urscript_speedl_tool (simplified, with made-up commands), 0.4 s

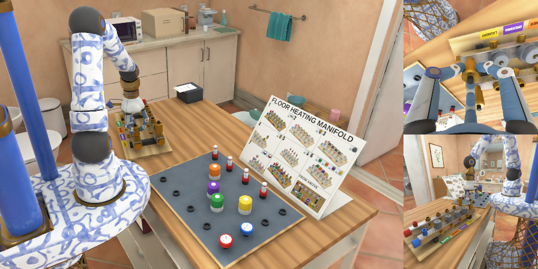R -272 679 1156, -1 100 0, 37 0 93, 26, tips 0 -21 146, 17 9 146, -19 11 146. Base. Camera 801, 1 52 85, 100 -1 0

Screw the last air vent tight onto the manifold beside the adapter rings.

speedl(in_tool([0.001, 0.003, 0.001, 0.01, 0.00, 1.97]), a=5)
rq_move(235)
set_thumb([0.000, 0.000, 0.000])
set_index([0.000, 0.000, 0.000])
set_middle([0.000, 0.000, 0.000])
set_base([0.000, 0.000, 0.000])
